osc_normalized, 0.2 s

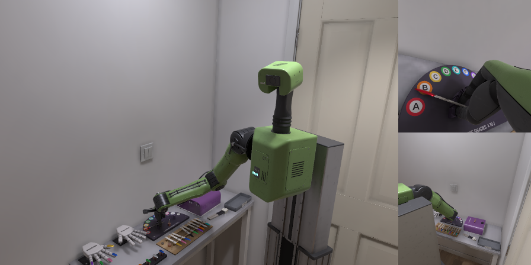R 306 -531 34, -13 -5 -99, -24 -97 8, 1, tips 15 33 124, 16 56 126, 6 43 71, -10 41 63. Base. Camera 802 750 902, -47 -84 -26, -88 48 3

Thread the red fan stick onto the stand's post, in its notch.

[0.000, 0.000, 0.000, 0.000, 0.000, 0.000, 0.90, 0.000, 0.016, 0.001, 0.001, -0.010, 0.000, 0.000, 0.000, 0.006, 0.000, 0.000, 0.007, 0.000, 0.000, 0.000]
